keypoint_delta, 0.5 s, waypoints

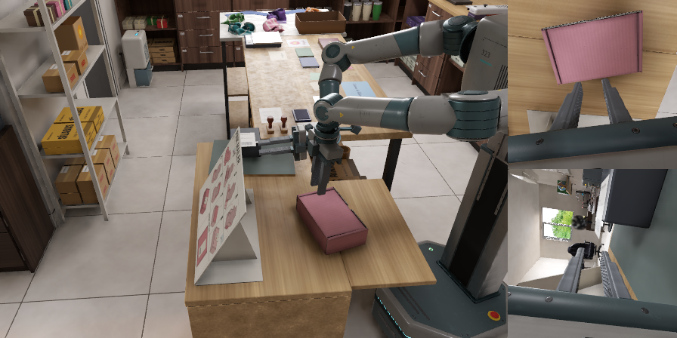R 18 842 1305, -99 9 -7, 9 100 0, 30. L 182 771 978, -5 100 -2, 32 0 -95, 36. Base. Camera 938, -1 58 81, 100 1 0

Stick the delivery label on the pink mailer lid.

R466506528499501502499501503 L500499500 B500500500
